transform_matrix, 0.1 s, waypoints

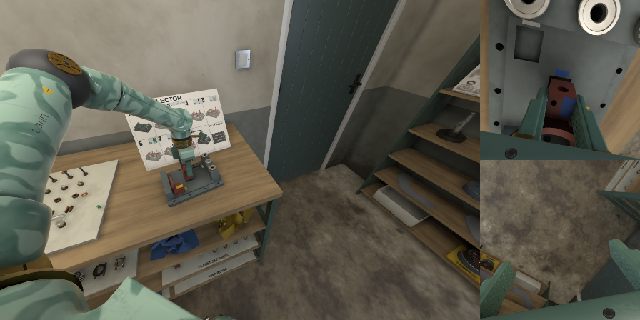R 516 -368 481, 0 0 -100, 0 100 0, 110. L 487 393 61, -15 -3 -99, -63 -77 12, 28. Base. Camera 136 31 527, 70 27 -66, 36 -93 0
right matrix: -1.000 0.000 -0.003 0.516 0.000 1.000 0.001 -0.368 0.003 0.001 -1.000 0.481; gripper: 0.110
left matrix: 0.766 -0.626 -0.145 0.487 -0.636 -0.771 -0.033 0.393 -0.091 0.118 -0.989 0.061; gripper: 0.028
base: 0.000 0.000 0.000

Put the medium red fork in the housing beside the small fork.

right matrix: -1.000 0.000 0.000 0.516 0.000 1.000 0.000 -0.368 0.000 0.000 -1.000 0.481
left matrix: 0.766 -0.626 -0.145 0.486 -0.636 -0.771 -0.032 0.393 -0.092 0.117 -0.989 0.055; gripper: 0.018
